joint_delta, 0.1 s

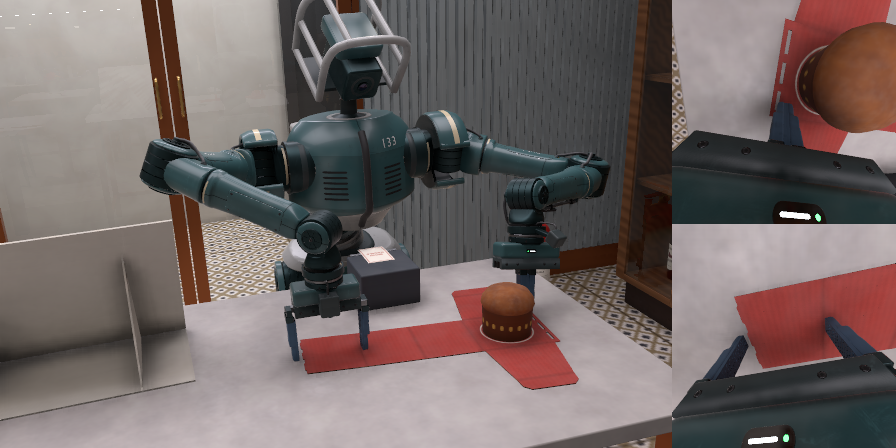R joints 112 37 -121 99 -74 70 58, 476 -175 13, 0 2 -100, 6 100 2, 109. L joints 73 55 -73 115 -106 83 -128, 466 199 16, 27 -13 -96, -13 -99 10, 0. Torso joints 255. Base. Camera 1455 -385 571, -92 22 -32, 25 97 -6

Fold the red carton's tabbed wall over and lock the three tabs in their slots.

R501499496499502497498500 L497499498497499496500500 T499 B500500500
